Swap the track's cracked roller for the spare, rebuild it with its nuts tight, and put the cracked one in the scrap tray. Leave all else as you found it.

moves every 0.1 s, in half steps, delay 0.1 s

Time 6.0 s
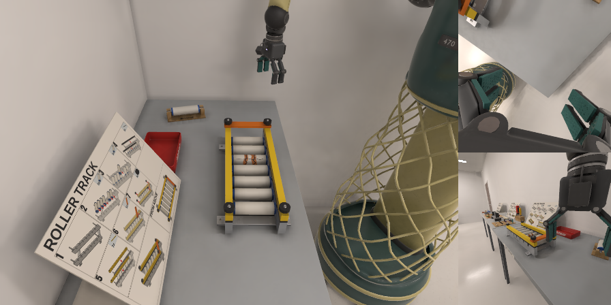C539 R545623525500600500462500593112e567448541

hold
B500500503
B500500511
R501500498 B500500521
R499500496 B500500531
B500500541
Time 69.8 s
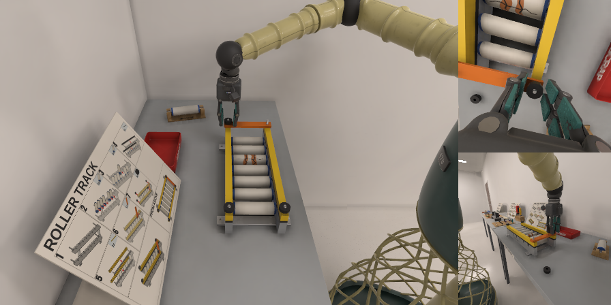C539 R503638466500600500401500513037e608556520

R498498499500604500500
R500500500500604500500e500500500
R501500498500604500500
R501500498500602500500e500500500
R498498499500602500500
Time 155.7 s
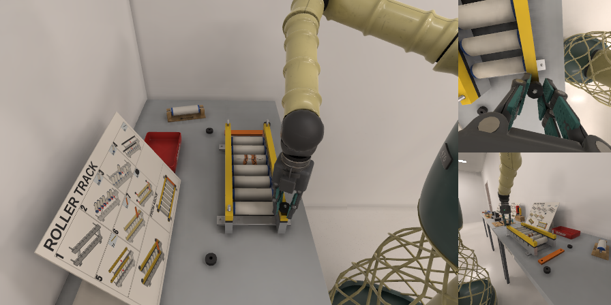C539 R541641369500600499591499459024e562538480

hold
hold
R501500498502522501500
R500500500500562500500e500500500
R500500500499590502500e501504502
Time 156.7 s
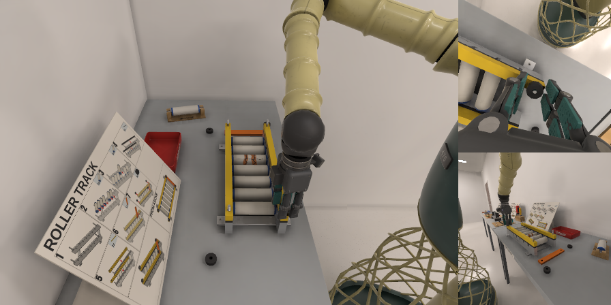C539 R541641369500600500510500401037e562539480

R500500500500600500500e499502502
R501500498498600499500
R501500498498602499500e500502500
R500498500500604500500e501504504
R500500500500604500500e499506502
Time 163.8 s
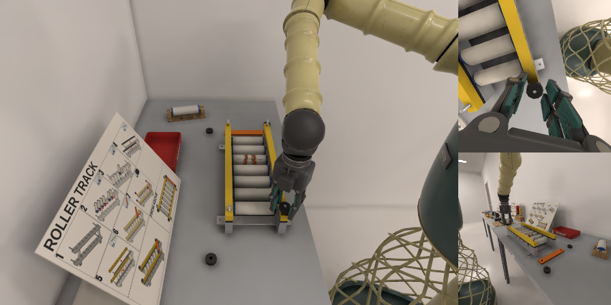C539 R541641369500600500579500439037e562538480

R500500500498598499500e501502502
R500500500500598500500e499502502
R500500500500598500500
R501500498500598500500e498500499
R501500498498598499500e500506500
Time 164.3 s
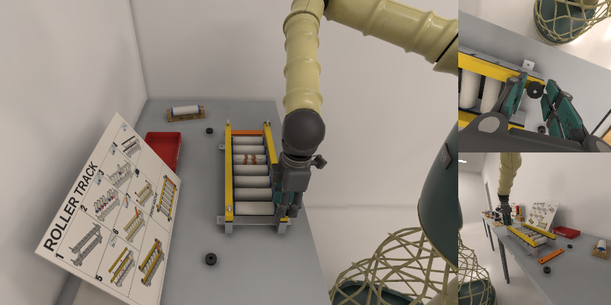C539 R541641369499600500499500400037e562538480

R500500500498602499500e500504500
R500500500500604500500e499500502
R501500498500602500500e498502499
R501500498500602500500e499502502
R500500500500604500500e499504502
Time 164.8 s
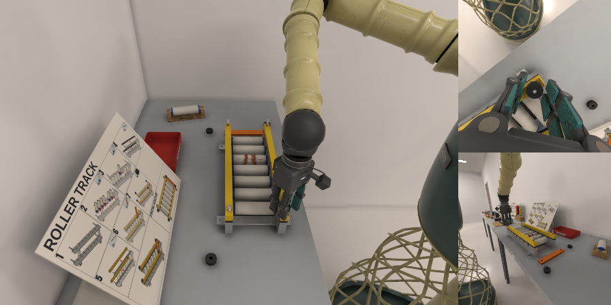C539 R541641369500600500417500444037e562539480

R500500500500604500500
R500500500498604499500e501500502
R500500500498602499500e501506502
R500500500500602500500e499506502
R500498500500604500500e500502500
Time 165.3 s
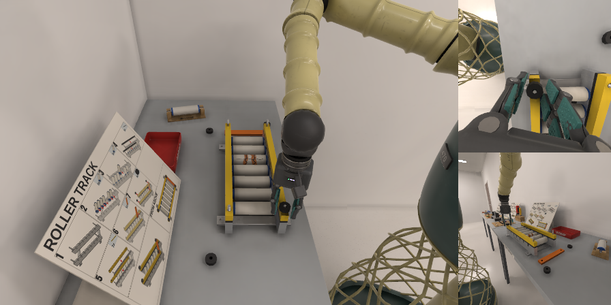C539 R541641369500600500407500538037e562540480

R501500498500604500500e499502498
R501500498500602500500e499504502
R500500500498602499500
R500500500498604499500e503502505
R500498500500604500500e500504500
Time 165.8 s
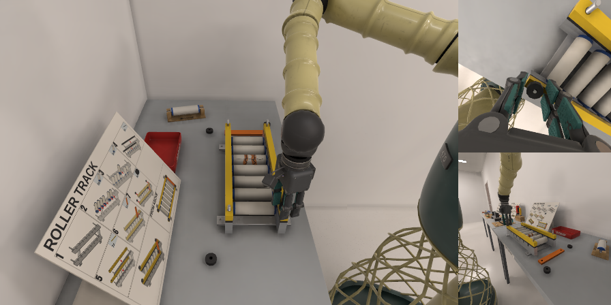C539 R541641369501600500470500595037e562540480

R500500500500602500500e500504500
R498500499500602500500e500502500
R500500500498604499500e502502501
R500498500498604499500e502502501
R500498500500590500500e500504500
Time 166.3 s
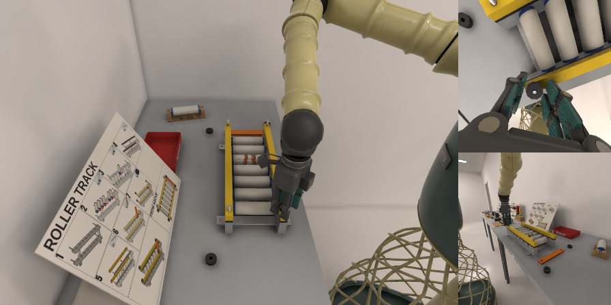C539 R541641369501600500570500571037e562541480

R501500498500552500500
hold
R500500500
R500500500500500500463
hold
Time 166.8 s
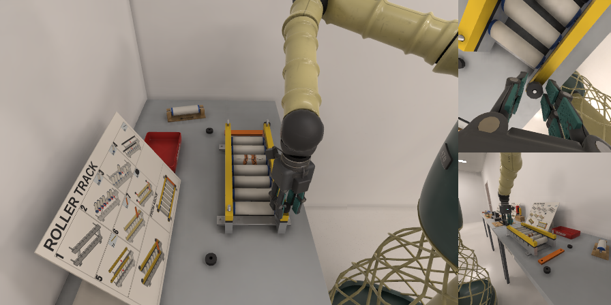C539 R541641369501600500593499536037e562541481

hold
hold
hold
hold
R500498500500456500500e501500502
R500498500500412500500e501498502
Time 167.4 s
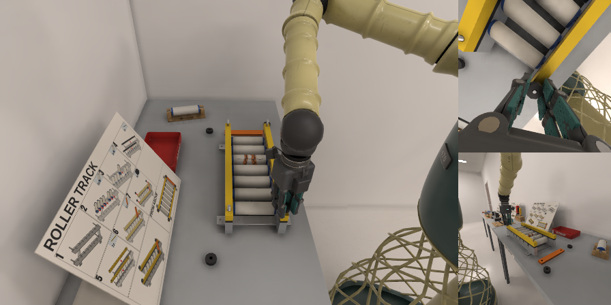C539 R541641369501600500593499535024e562541481

R500498500502398501500e499496498
R500498500502396501500e499496498
R500498500502396501500e499496498
R500498500502396501500
R500498500501396502500e500494500
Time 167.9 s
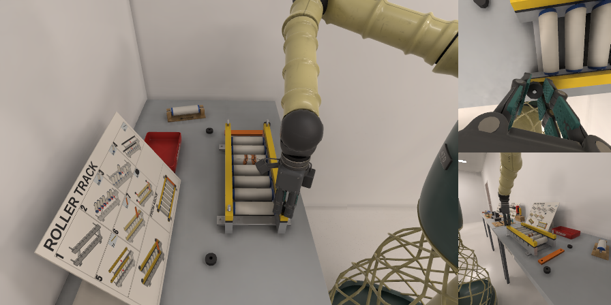C539 R541641369501600500529500596024e562541481

R500498500501396502500e500500500
R500498500502396501500e497496495
R500498500502396501500e499494498
R500498500501396502500e501494498
R500498500501396502500e499494496
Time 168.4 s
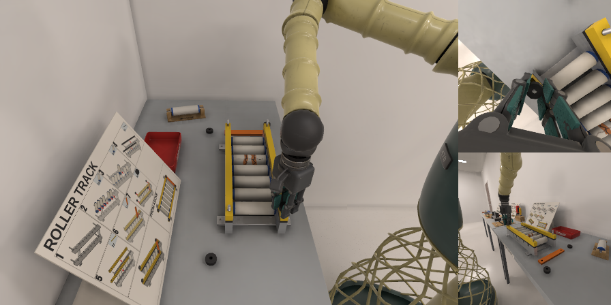C539 R541641369501600500436500577024e562541480

R500498500501396502500e499492496
R500498500501396502500e499494496
R500498500501396502500e499498496
R500498500501396502500e500500500
R500498500501398502500
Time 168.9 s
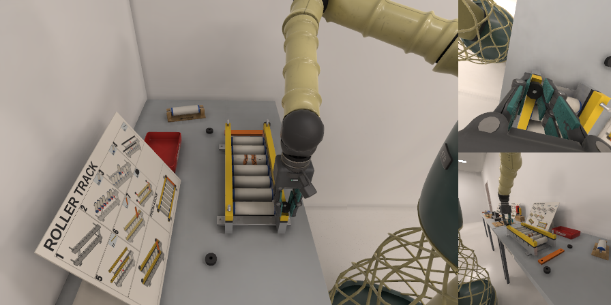C539 R541641369501600500401501490024e562540480

R500498500501398502500e501492498
R500498500501396502500e501500502
R500498500501396502500
R500498500501398502500e501494502
R500498500499402502500
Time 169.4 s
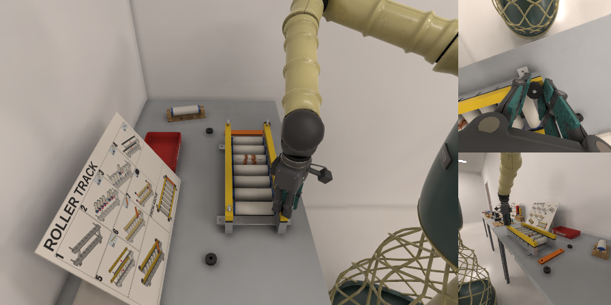C539 R541641369500600500453500412024e562539479

R500498500499402502500e502500501
R500498500499400502500e502500501
R500498500499400502500e502502501
R500498500499402502500e502498501
R500498500499402502500e502498501
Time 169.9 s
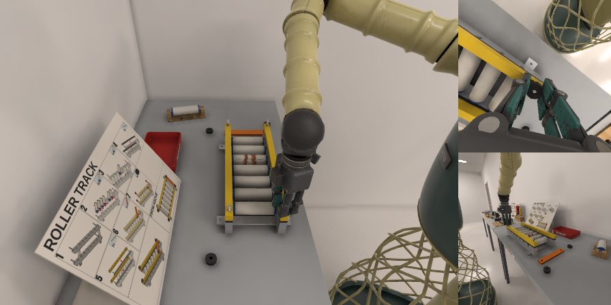C539 R541641369500600500543500410024e562539480

R500498500499402502500e502500501
R500498500499428502500
R500498500499468502500
hold
hold
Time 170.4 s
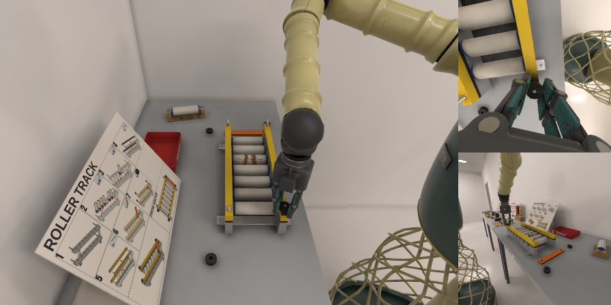C539 R541641369501600499591499458024e562538480

hold
R500498500499500502513
hold
hold
hold
hold
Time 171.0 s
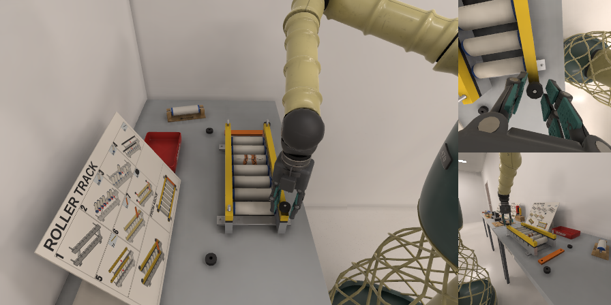C539 R541640369500600499591500459037e562538480

R501500498500526500500e499502498
R501500498500566500500e498504499
R500500500500590500500e499502498
R500500500500598500500e499502498
R500500500498598499500e501504502
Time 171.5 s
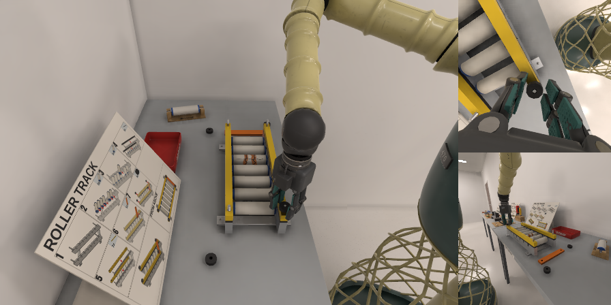C539 R541640369499600500567500426037e562538480

R500500500498598499500e500502500
R500500500500598500500e499502502
R501500498500598500500
R501500498498600499500e500500500
R500500500498600499500e500506500
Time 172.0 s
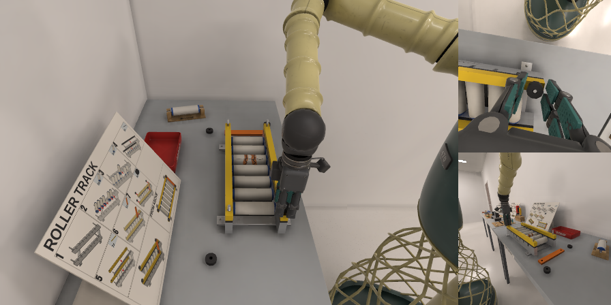C539 R541640369499600500489500401037e562538480

R500500500500602500500e498504499
R500500500500604500500e499502498
R501500498500604500500e499502502
R501500498500604500500
R500500500500602500500e499498502
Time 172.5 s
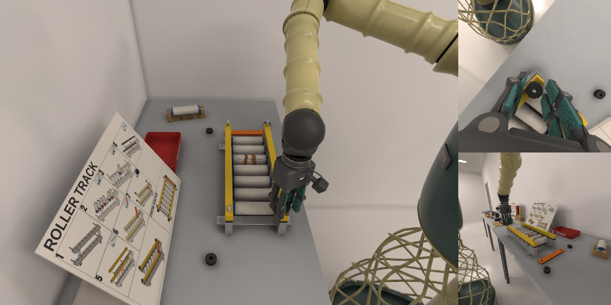C539 R541640369500600500408500461037e562539480

R500500500498602499500e501506502
R500500500498604499500e501506502
R500500500500604500500e499504502
R500500500500602500500e499502498
R501498498500602500500e499500498
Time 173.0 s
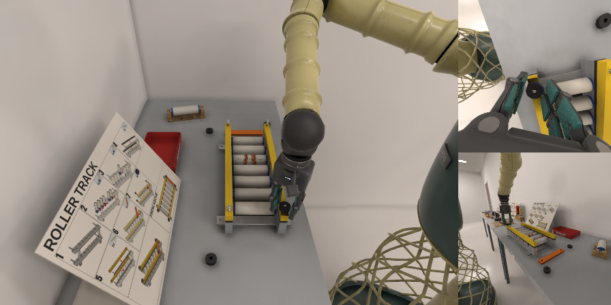C539 R541641369500600500417500555037e562540480

R500498500500604500500e500502500
R500500500498604499500e503504505
R500500500498602499500e503502505
R500500500500602500500e500500500
R501500498500604500500e499502498
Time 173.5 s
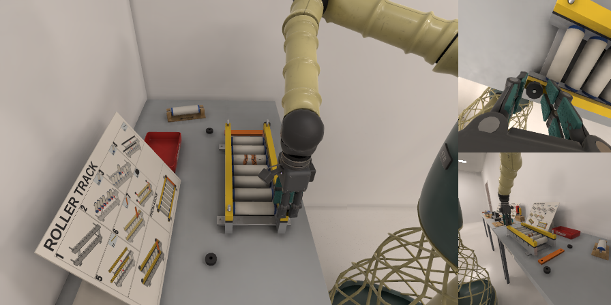C539 R541640369501600500499500600037e562540480

R501500498500604500500e501504504
R500498500498604499500e502502501
R500500500498604499500e503502505
R500500500500590500500e500502500
R500500500500550500500
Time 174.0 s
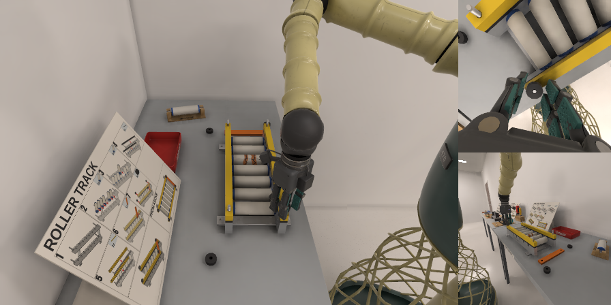C539 R541640369501600500577500564037e562541481

R500498500500516500500
hold
R501500498500500500463
hold
hold
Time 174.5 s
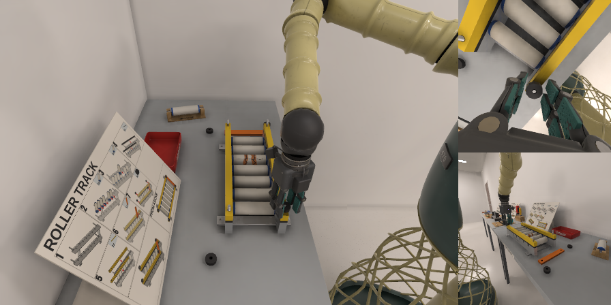C539 R541640369501600500593499536035e562541481

R500500500
hold
hold
R500500500500458500500e500500500
R500500500502416501500e499500502
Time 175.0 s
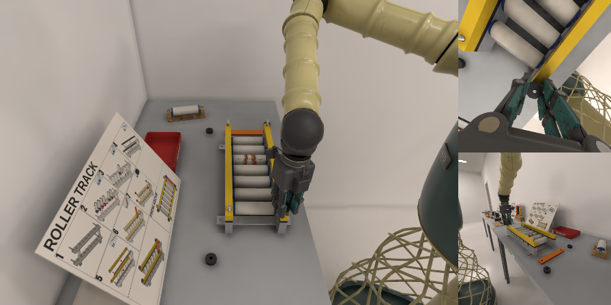C539 R541640369501600499592499539024e562541480

R500500500502402501500e499500502
R500500500500400500500e500500500
R500500500502400501500e497496495
R500500500502400501500e499494498
R500500500502400501500e499496498
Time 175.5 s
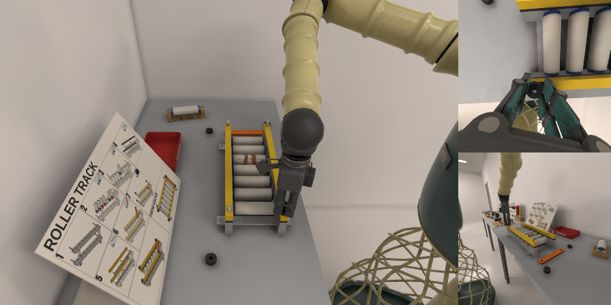C539 R541640369501600500532500595024e562541480

R500500500502400501500e497496495
R500500500502400501500e497496495
R500500500502400501500e499496498
R500500500501400502500e499496496
R500500500501402502500e500496500
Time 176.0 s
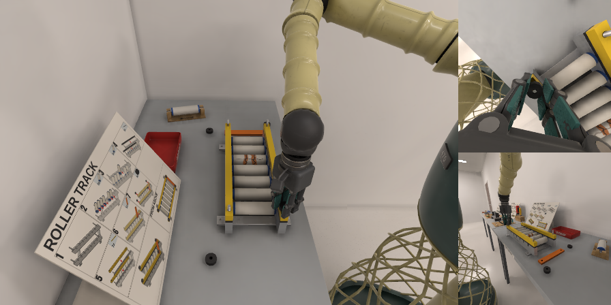C539 R541640369501600500435500576024e562540480

R500500500502400501500e499496498
R500498500501400502500e499498496
R500498500501400502500e499496496
R500500500501400502500e499492496
R500500500501400502500e499496496
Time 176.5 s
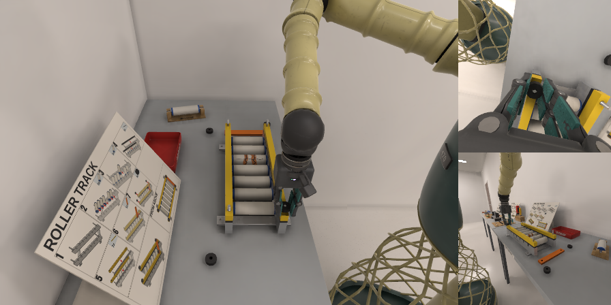C539 R541640369501600500400501501024e562540480

R500500500501400502500e501498502
R500500500501400502500e500498500
R500498500501400502500e501494498
R500498500499400502500e503496503
R500498500499400502500e503498503
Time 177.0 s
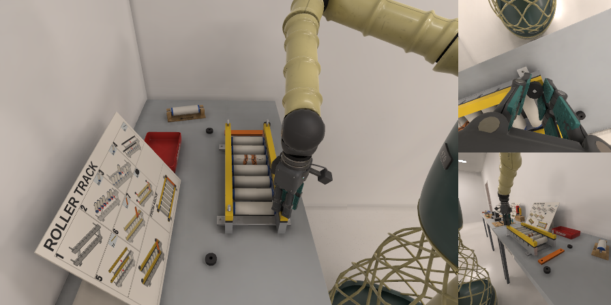C539 R541640369500600500449500414024e562539480

R500498500501400502500e501498502
R500498500501400502500e501496498
R500500500500400500500e501498502
R500500500502400501500e499498498
R500500500501402502500e500498500
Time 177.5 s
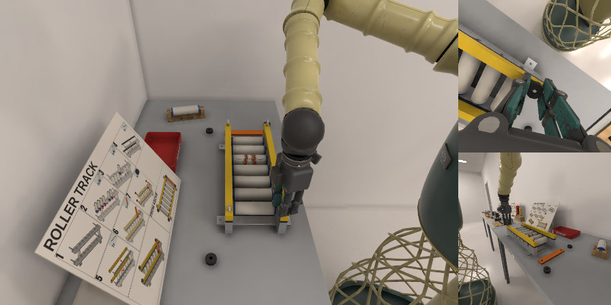C539 R541640369500600499531499405024e562539480

R500500500500430500500
R500500500502470501500
hold
hold
R500500500500500500513
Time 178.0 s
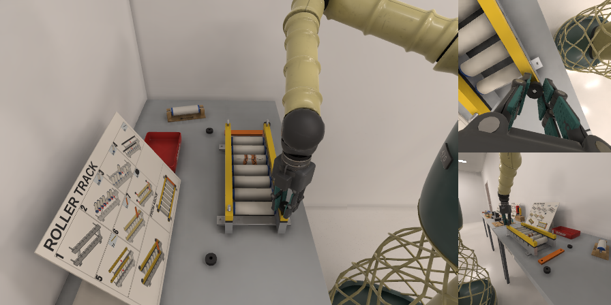C539 R541640369500600499573499432024e562538480

hold
R500498500
hold
R501500498500514500500e500504500
R500500500500550500500e500504500
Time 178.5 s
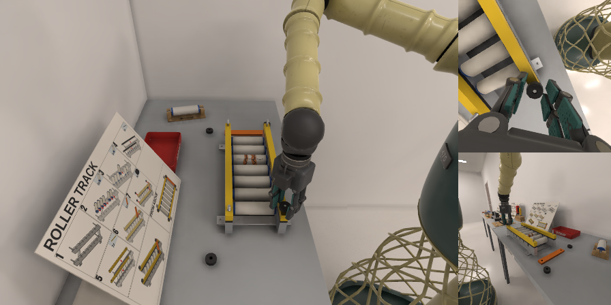C539 R541640369500600499572499431037e562538480

R500500500500584500500e499502498
R500500500500596500500e499500498
R501500498500598500500e499502502
R500500500500600500500e499502498
R500500500500600500500e499502502
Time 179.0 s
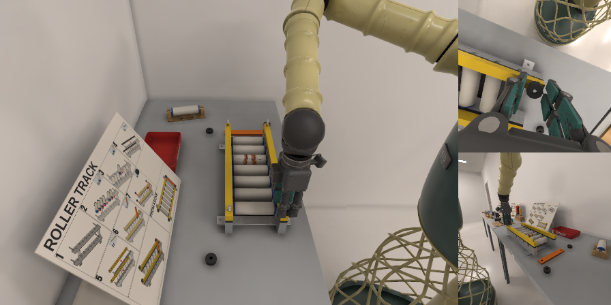C539 R541640369500600500500500400037e562539480

R501500498500600500500
R501500498499602502500e499502502
R500500500499602502500
R500500500498604499500e501502502
R500498500498604499500e501502502
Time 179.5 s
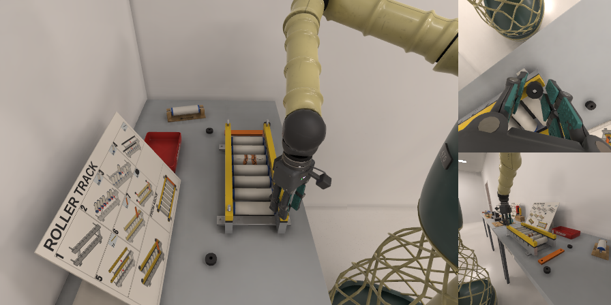C539 R541640369499600500418500442037e562539480

R501500498500604500500e498502499
R501500498500602500500e498502499
R500500500498602499500e501504502
R500500500498604499500e501502502
R500500500500604500500e499502502
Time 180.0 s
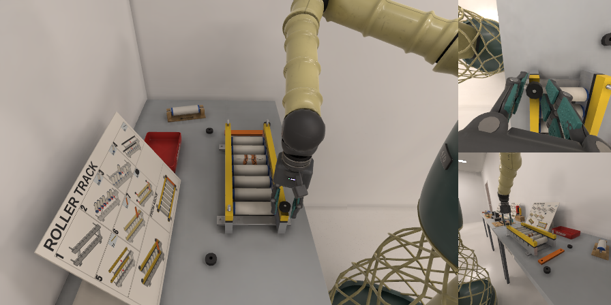C539 R541640369500600500407500536037e562539480

R500500500500604500500
R500498500500602500500e500500500
R501498498498604499500e501506502
R500500500498604499500e501506502
R500500500500604500500e501502504
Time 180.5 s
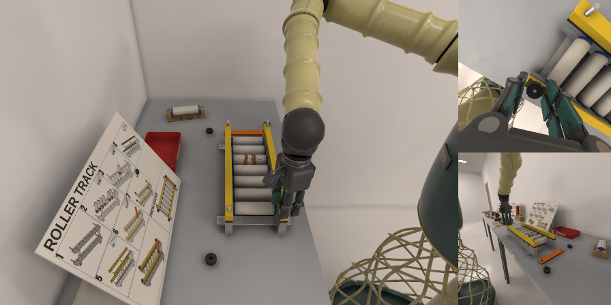C539 R541640369500600500469500595037e562540480

R501500498500604500500
R501500498498602499500e501502502
R500500500498598499500e503506505
R499500502500564500500
R500498500500524500500
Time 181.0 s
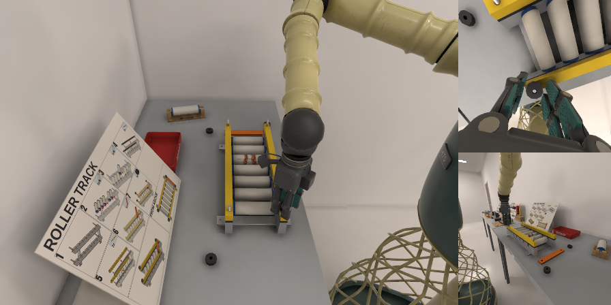C539 R541640369501600500565500576037e562540480

hold
R501500498500500500463
hold
hold
hold
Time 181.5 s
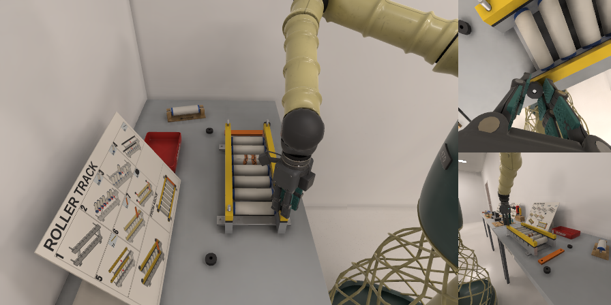C539 R541640369501600500569500572025e562540480

R500500500
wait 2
R500500500500458500500e500504500
R500500500500416500500e500502500
R500500500502402501500e497500495
R500500500502402501500e497500495
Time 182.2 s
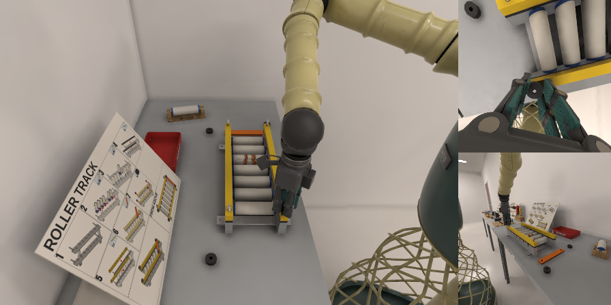C539 R541640369501600500551500586024e562540480

R500500500502400501500e499498498
R500500500502400501500e499496498
R500500500502400501500e499496498
R500500500502402501500e499496498
R500500500502402501500e497496495
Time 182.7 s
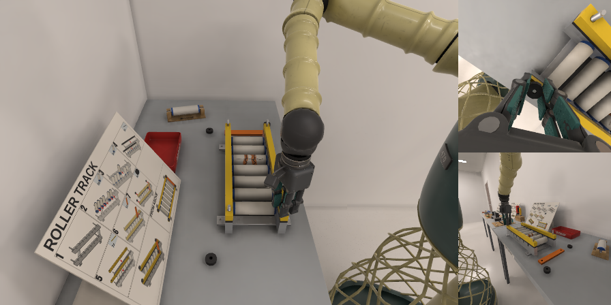C539 R541640369501600500461500592024e562540480

R500500500501400502500e499496498
R500500500501400502500e500496500
R500500500501400502500e499494496
R500500500501402502500e499494496
R500500500501400502500e500498500
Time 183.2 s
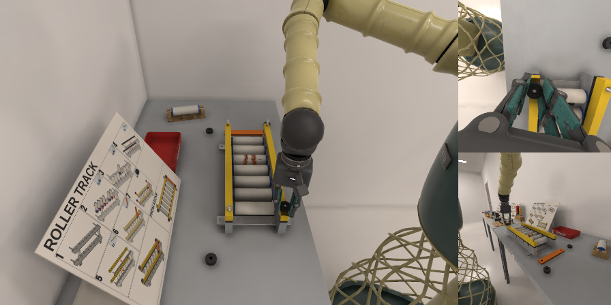C539 R541640369501600500401501514024e562539480

R500500500501400502500e500500500
R500500500501402502500e500496500
R500500500501402502500e500496500
R500500500501400502500e500496500
R500500500501400502500e500498500
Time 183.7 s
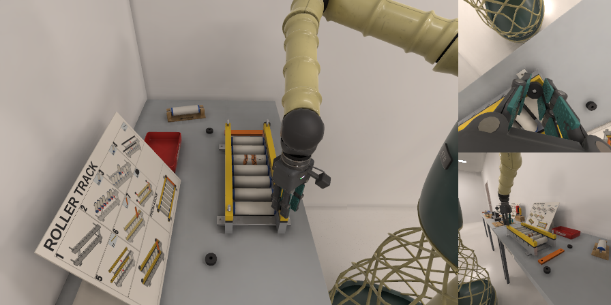C539 R541640369501600500430501428024e562539480

R500500500499402502500
R500500500499400502500e502496501
R500500500499400502500e503502505
R500500500499400502500e503502505
R500500500499402502500e502498501
